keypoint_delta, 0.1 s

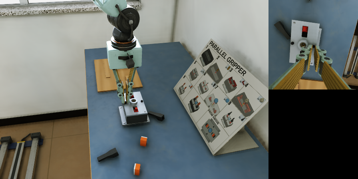R -33 610 757, 0 100 0, -98 0 -19, 7. Camera 710, 1 60 80, 100 -1 0

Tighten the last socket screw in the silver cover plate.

R500501500515500503485500497
